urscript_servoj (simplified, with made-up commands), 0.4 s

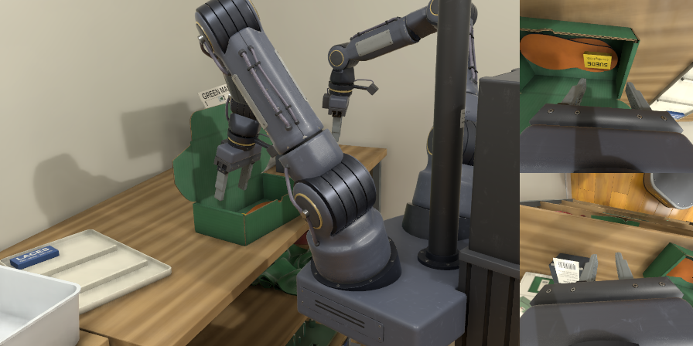R joints 27 27 25 88 -35 62 -26, 518 -329 151, 13 0 -99, -57 82 -7, 33. L joints -10 31 16 110 -54 46 71, 469 97 113, 30 5 -95, -17 98 0, 74. Torso joints 515. Base. Camera -586 941 578, 71 -63 -30, -67 -74 -4
right: servoj([0.4778, 0.4750, 0.4442, 1.5338, -0.6068, 1.0748, -0.4618])
right: rq_move(179)
left: servoj([-0.1731, 0.5334, 0.2819, 1.9253, -0.9460, 0.8028, 1.2430])
left: rq_move(84)
set_torso([0.515])
set_base([0.000, 0.000, 0.0000])

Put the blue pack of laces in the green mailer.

right: servoj([0.4771, 0.4758, 0.4439, 1.5328, -0.6076, 1.0751, -0.4613])
left: servoj([0.0364, 0.3450, 0.2376, 2.0344, -0.9462, 0.6527, 0.9874])
left: rq_move(91)
set_base([0.000, 0.000, -0.0003])
